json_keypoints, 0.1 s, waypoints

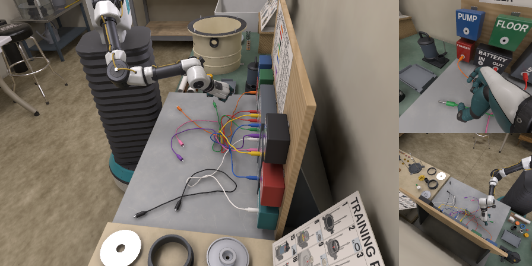R 473 -389 875, 2 52 -85, 100 -8 -3, 37, tips 15 11 112, 15 83 114, 7 43 74, -10 41 66, -21 39 60. Base. Camera 306 -1494 1583, 4 77 -64, 99 -10 -5
{"arm": {"points": [470.6, -452.0, 977.0, 444.5, -387.1, 875.5, 501.0, -391.7, 873.8], "thumb": [14.7, 11.0, 112.4], "index": [15.2, 82.6, 113.6], "middle": [6.6, 42.9, 73.7], "ring": [-9.8, 40.6, 65.5], "little": [-21.4, 38.8, 59.6]}, "base": [0.0, 0.0, 0.000]}

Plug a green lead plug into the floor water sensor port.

{"arm": {"points": [459.2, -451.0, 955.2, 431.2, -386.8, 853.7, 487.4, -387.8, 853.2], "thumb": [14.6, 10.1, 112.4], "index": [15.2, 82.7, 113.6], "middle": [6.6, 43.0, 73.8], "ring": [-9.8, 40.9, 65.5], "little": [-20.7, 38.6, 59.3]}, "base": [-0.3, 0.1, 0.000]}
